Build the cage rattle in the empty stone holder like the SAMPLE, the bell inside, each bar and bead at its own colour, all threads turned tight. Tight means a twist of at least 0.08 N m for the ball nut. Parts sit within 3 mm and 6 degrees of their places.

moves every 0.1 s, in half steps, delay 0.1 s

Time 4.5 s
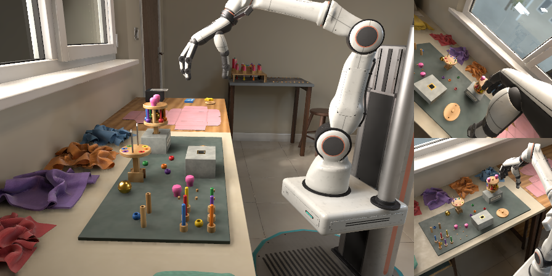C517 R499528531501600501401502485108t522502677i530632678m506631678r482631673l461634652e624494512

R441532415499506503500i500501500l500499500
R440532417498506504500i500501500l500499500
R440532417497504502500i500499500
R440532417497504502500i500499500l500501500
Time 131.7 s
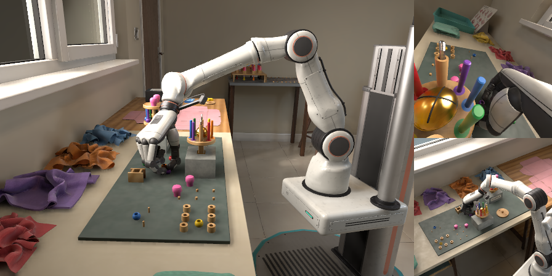C517 R470597476516598488439500421001t524549655i526582657m509562605r486557594l470556585e574501515

Rt500502498i500497498m500500498r500500498l500500498
Rt501503497i501496497m500499495r500500496l501500496
Rt501505498r500500496l501501496
Ri501496498m500500495r500500496l501501496
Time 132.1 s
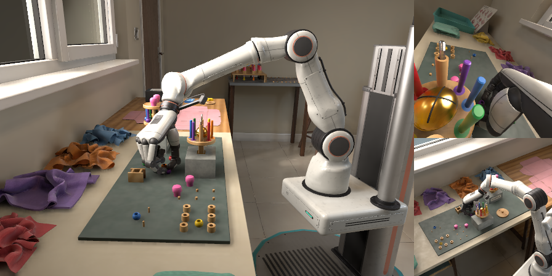C517 R470597476516598488439500421001t524549655i526581657m509561603r486557592l470556583e574501515

Rm500500495r500500496l501501497
Rm500500496r500501496l501501497
R501496502m500500496r500501496l500501497
R501478502
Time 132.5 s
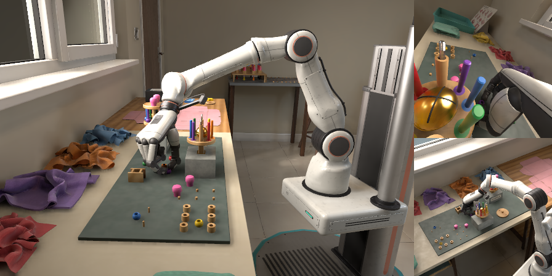C517 R470597476516598488439500421001t525549655i526581657m509561596r486557587l470557578e574501515

R503456501m500501497r500501497l500501497
R503436501
R503426501m500502498r500502498
R503414501500506500500
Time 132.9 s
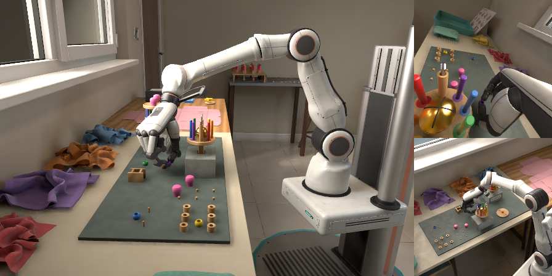C517 R470589476516598488439500421001t525549655i526581657m509562592r486558583l469559574e576500515

R508410502500514500500
R518404502499520498500
R526404502499524498500
R536406503500526500500
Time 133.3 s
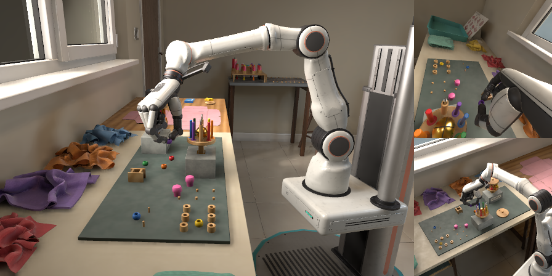C517 R472570476515598486432500427002t525549655i526581657m509563591r486560582l469559574e584497515

R543408503500526500500
R550412503502524499500
R555422504502524499500
R557458503502522499500
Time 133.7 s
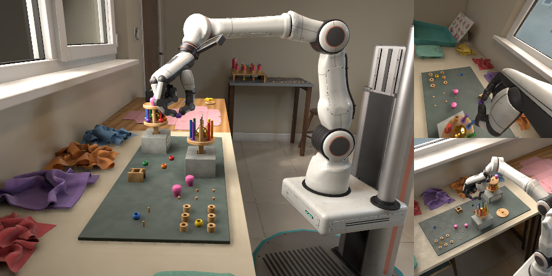C517 R480550477511598483419500442002t525549655i526581657m509563591r486560582l469559574e600494515

R551494504500520500500
R531524503
R513532501502504499500
R500524500
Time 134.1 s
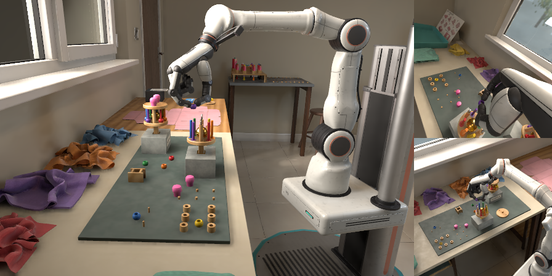C517 R490547477508598482411499454002t525549655i526581657m509563591r486560582l469559574e614493516

hold
hold
hold
R499516503
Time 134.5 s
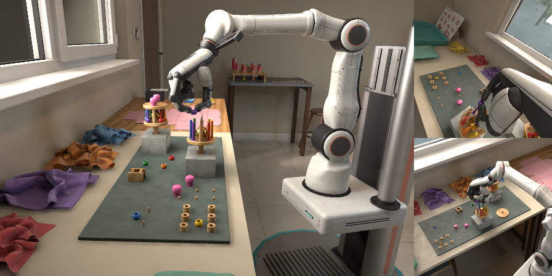C517 R490550477509598483411500454002t525549655i526581657m509563591r486560582l469559574e614493516

R499534503
R498534501
R500524500
R501522502
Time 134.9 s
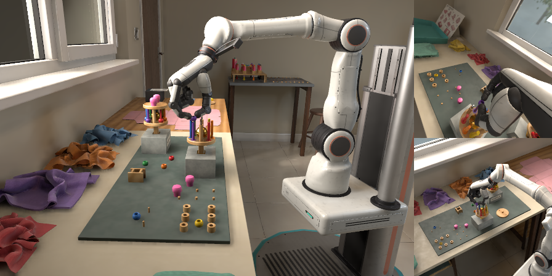C517 R489555477509598483411500454002t525549655i526581657m509563591r486560582l469559574e614493516

R504520502
R503510501
hold
R501500502
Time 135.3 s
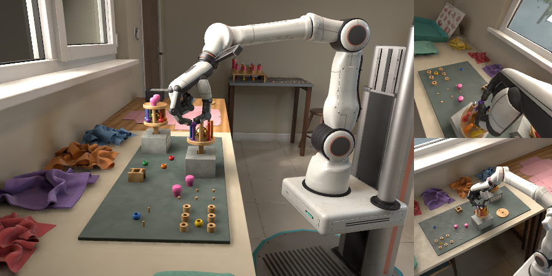C517 R490559478509598483411500454002t525549655i526581657m509563591r486560582l469559574e614493516

R501500502
Rt500503499i500497499
Rt500501500i500499500
Rt500499500i500501500
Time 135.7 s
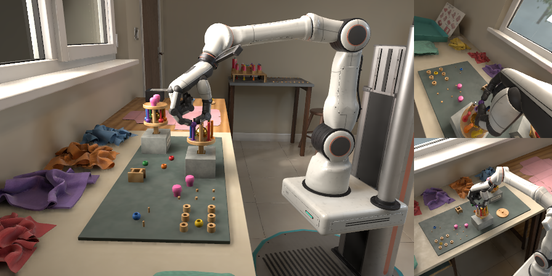C517 R490560478509598483411500454002t525549655i526581657m509563591r486560582l469559574e614493516

Rt500498500i500502500
Rt500497500i500503500
Rt500495500i499507500m500499505r500499503l501498503
Rt500498500m500499508l500498505
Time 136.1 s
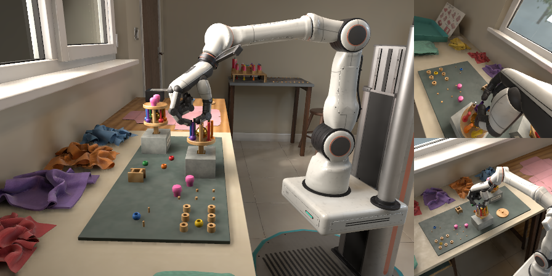C517 R490559478509598483411500454005t524547655i526583657m509563591r486560582l469559574e614493516

Rm500500509r500498508
Rm500499508
Rr500499506l501500502
Rm500500503l500500502
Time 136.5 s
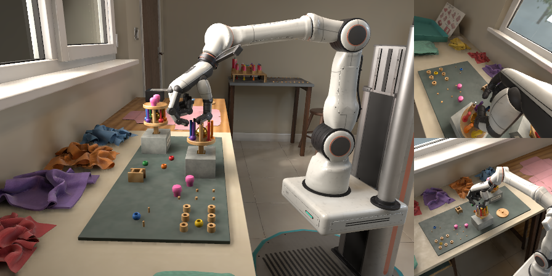C517 R490559478509598483411500454010t524545655i525589657m509562602r486557590l469557579e614493516

Rr499500503l500500502
Rl500500502
Rr500500501l501500502
Rm499500501l501500502
R501494502
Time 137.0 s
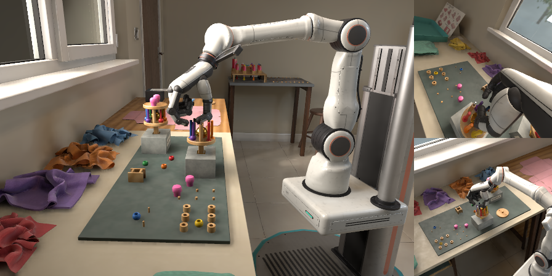C517 R490559478509598483411500454010t524545655i525589657m509562605r486557594l470556582e614493516

R501478502l500499502
R500456500
R500436500500498500500
R497430502501494502500t500497500i499502500
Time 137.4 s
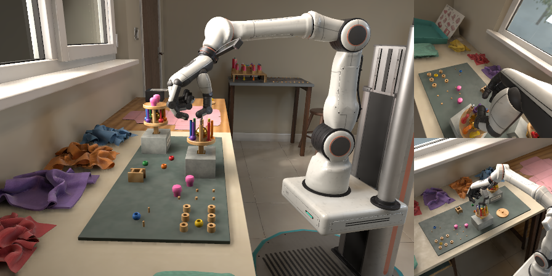C517 R490553478509598483411500454009t524545655i525589657m508562605r486557594l469555585e614493516

R477458508504486502500
R455502516508478504500
R443550519508472504500
R447576518508472504500i500500499
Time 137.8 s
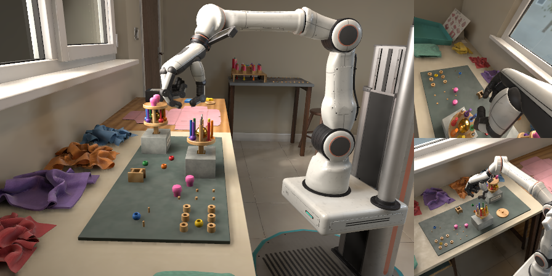C517 R483548480508599488418500443013t524542655i524591657m508562605r486557594l469555585e607493515

R455588518507472507500
R458590516508472509500
R461592517507474510500
R464592514506474508500
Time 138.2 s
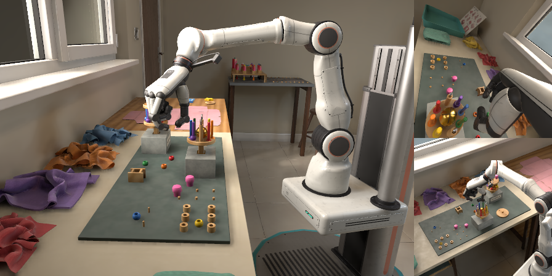C517 R473567484506600496432501427014t524542655i525591656m508562605r486557594l469555585e593495515

R470586513506476508500
R475578509506480508500
R487560506503486508500
R497544502
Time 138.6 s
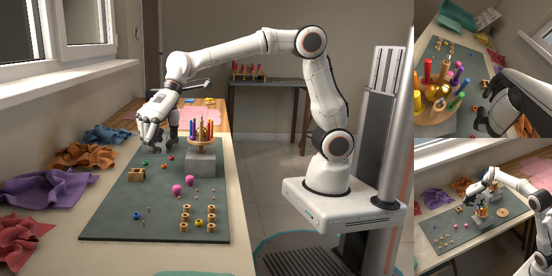C517 R466585486501600500445501416014t524542655i525591656m508562605r486557594l469555585e581498516

R501520502501498502500
R501506502
hold
hold
R503514501
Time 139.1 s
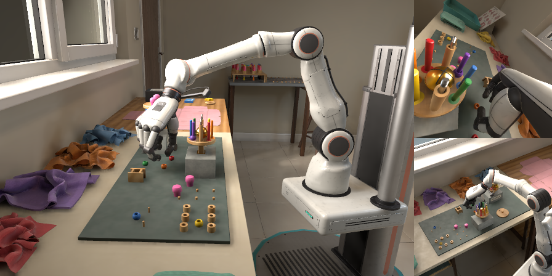C517 R466589486500600501447501415014t524542655i525591656m508562605r486557594l469555585e579499516

R503528501
R503536501
R503528501
R503516501
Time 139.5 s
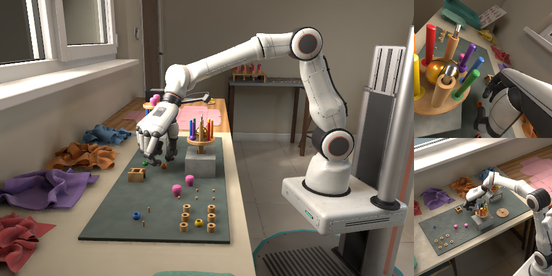C517 R466595486500600501447501415014t524542655i525591656m508562605r486557594l469555585e578500516

hold
hold
Rt500503500i500497500
Rt500506499i500495500
Rt500505500
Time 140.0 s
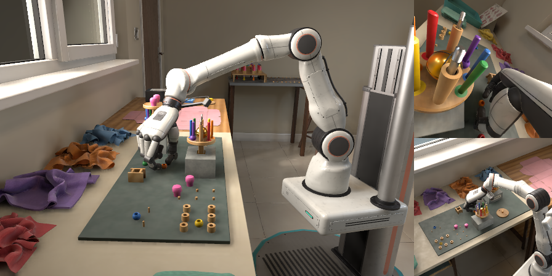C517 R466597486500600501447501415012t524542655i525590656m508562605r486557594l469555585e577500516

Ri501495500
Rt500502500i501495500
Rt500502500i501495500
Rt500503500i500495500
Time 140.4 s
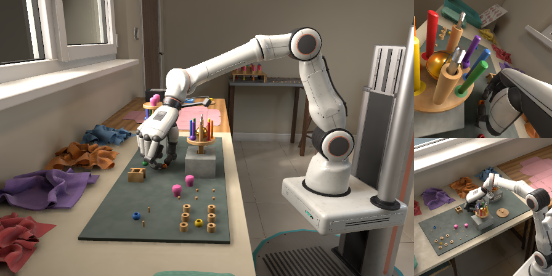C517 R466597486500600501447501415004t524548655i526585657m508562605r486557594l469555585e577500516

Rt500503500i500495500
Rt500499500i500499500
Rt500501498i500497498m500500499r500500499l501500499
Rt501503497i501496497m501500495r500500496l501501496
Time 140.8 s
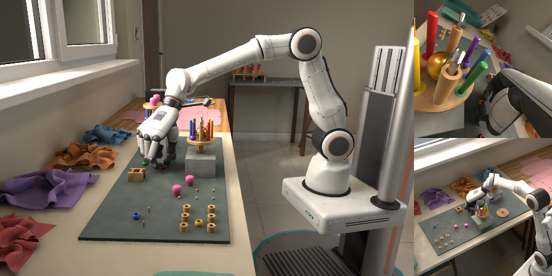C517 R466597486500600501447501415001t524549655i526582658m508562605r486557594l469555585e578500516

Rt501504498
Rt501505499m500500495r500500496l501501496
Rm500500496r500500496l501501497
Rt500504499m500500496r500500496l500501497
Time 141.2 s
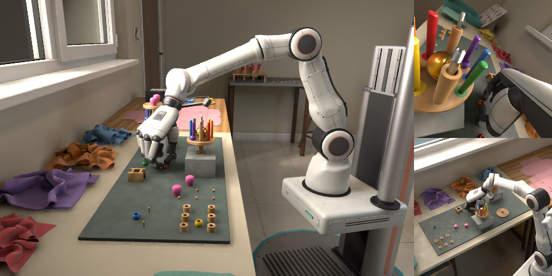C517 R466597486500600501447501415002t525548654i526581656m509562600r486557589l470557580e578500516

R501496502m500500496r500501496l500500497
R503478501m500500496r500501496l500501497
R503456501
R503434501m500501497r499502498l500501498
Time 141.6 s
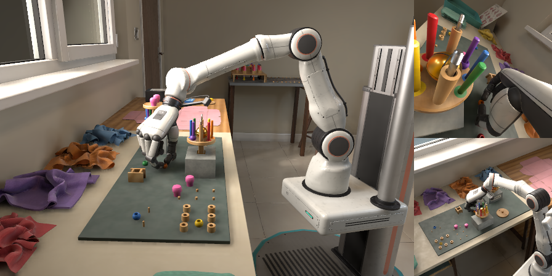C517 R466595486500600501447501415001t524549655i526581657m509562594r486557584l470558576e578500516

R503422501498502501500
R504416499500512500500
R510420501500522500500i500496499r500501499
R521420498500530500500
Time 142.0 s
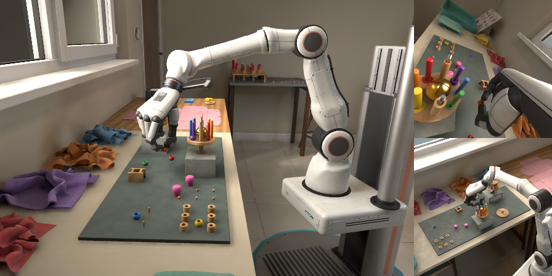C517 R466580486499600501443500418002t524549655i526581656m509563591r486559582l469559574e583498516

R532422498500534500500
R541426497500534500500
R548430497500534500500
R554436495502534499500
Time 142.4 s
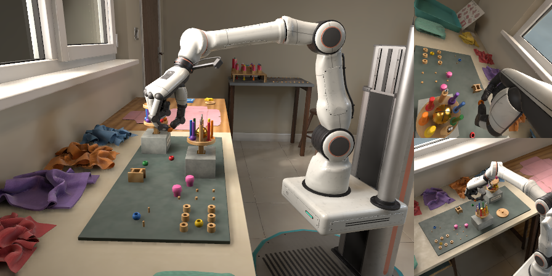C517 R472563486499600500425499434002t524549655i526581657m509563591r486560582l469559574e597494515

R559440494502534499500
R563446494502534499500
R568450493502536499500
R572458493502534499500
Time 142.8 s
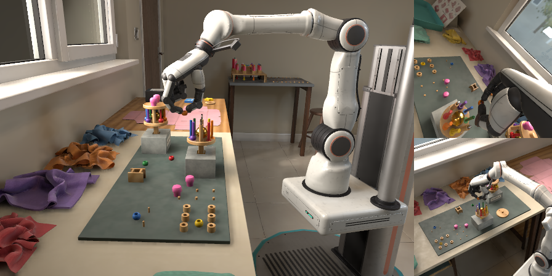C517 R484550485499600500410499455002t524549655i526581657m509563591r486560582l469559574e615493516

R575466493501534497500
R570488494501532497500
R556510494501528497500
R534528497502518499500
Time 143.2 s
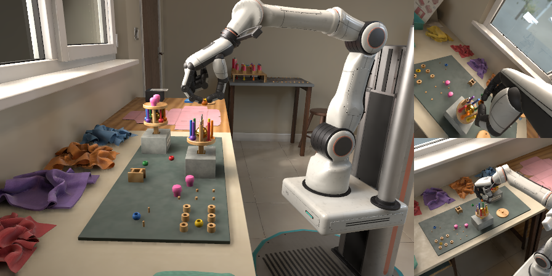C517 R500544483499600500402499480002t524549655i526581657m509563591r486560582l469559574e631495520

R512534499502508499500
R503526501
R500508500501500497500
hold
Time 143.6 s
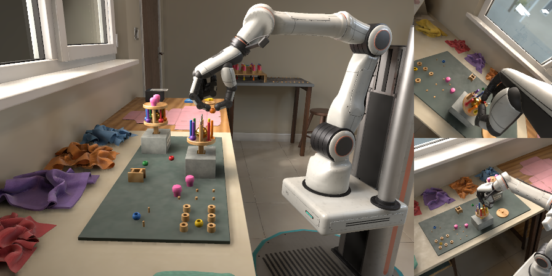C517 R504549483499600501401499489002t524549655i526581657m509563591r486560582l469559574e635496523

hold
R499516503
R498532504
R498534504
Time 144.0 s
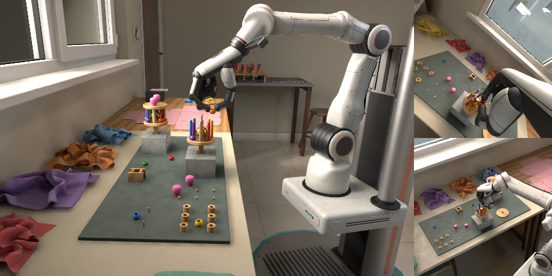C517 R504550483499600501401499489002t524549655i526581657m509563591r486560582l469559574e635496523

R498526501
R501522502
R501520502
R501512502
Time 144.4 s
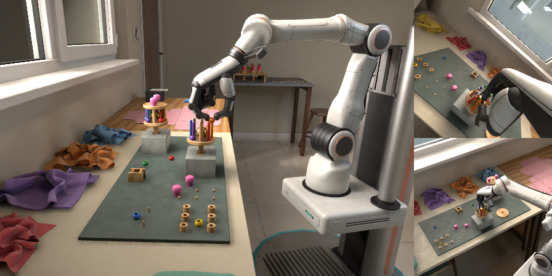C517 R504557483500600501401500489002t524549655i526581657m509563591r486560582l469559574e635496523

hold
hold
hold
Rt500502499i500498499
Rt500501500i500499500
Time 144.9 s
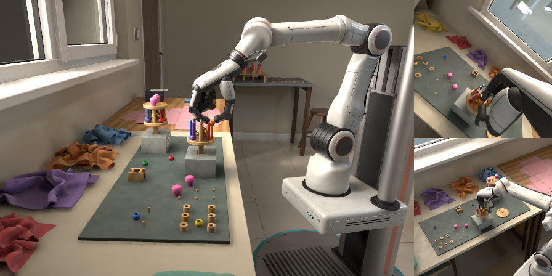C517 R504559483499600501401500489002t524549655i526581657m509563591r486560582l469559574e635496523

Rt500499500i500501500
Rt500498500i500502500
Rt500495500i499507500m500500503r500499503l500499502
Ri499507500m500499508r500500505l500500504
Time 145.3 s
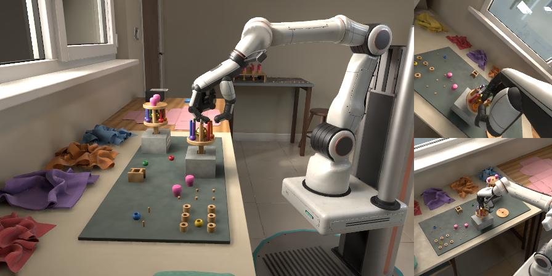C517 R504559483499600501401500489004t524547655i526583657m509563591r486560582l469559574e635496523

Rt500498500m500500509r500499505l500500505
Rm500500508r500500505l500500504
Ri500500499m500500503l501497505
Rt500501500m499500503r500500503l501498505
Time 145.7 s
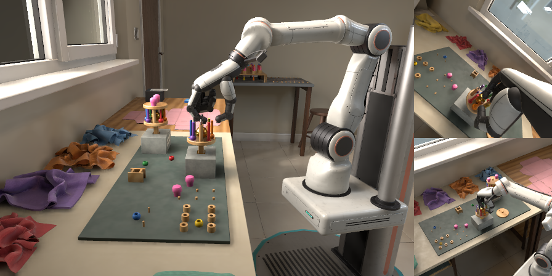C517 R504559483499600501401500489010t524544655i525589657m509562602r486559589l469558580e635496523

Rm499500503r500500503
Rl501500502
Rm500500502r500499502
hold
Rr500499501
R501488502500502500500
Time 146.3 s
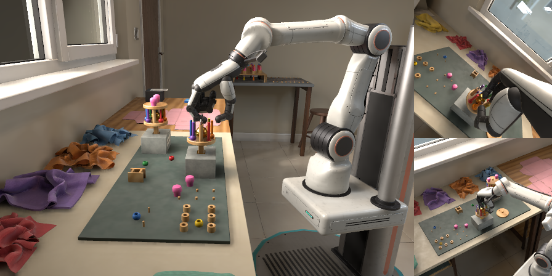C517 R504559483499600501401500489009t524545655i525589657m509561605r486558593l470556585e635496523

R501472502500504500500
R497460502500512500500t500497500i500502500
R490462507500524500500
R482470512500534500500
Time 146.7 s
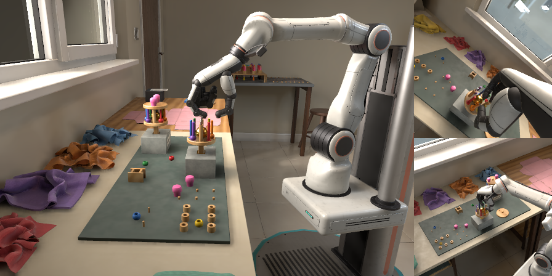C517 R503554483499600501400499493010t524544655i525590657m509561605r486557593l470556585e635496523

R474480519500538500500
R468488521502538499500
R465492523502538499500
R463498524502538499500
